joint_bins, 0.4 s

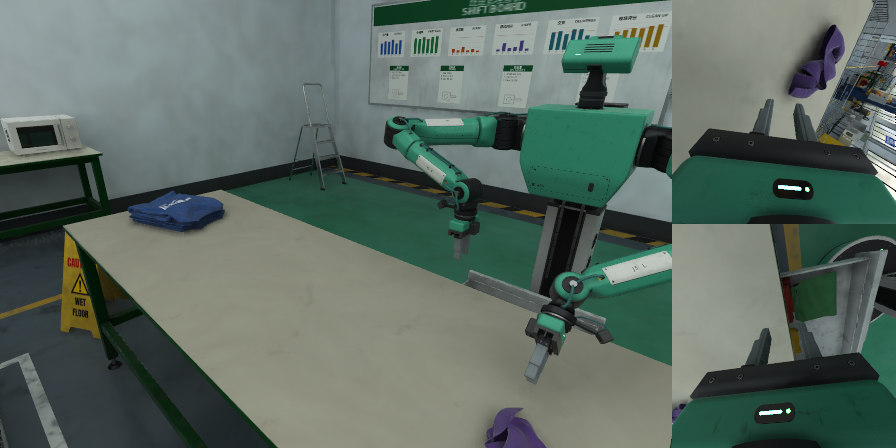R joints 92 45 -113 120 80 -69 -13, 471 -181 910, 0 3 -100, -100 1 0, 40. L joints 74 27 -101 73 29 -45 -10, 816 159 861, 74 -2 -67, 67 0 74, 30. Torso joints 687. Base. Camera 1565 293 1459, -68 -64 -37, -69 73 0

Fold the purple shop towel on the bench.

128 128 128 128 128 128 128 93 126 124 129 118 125 133 128 70 128 128 128 128
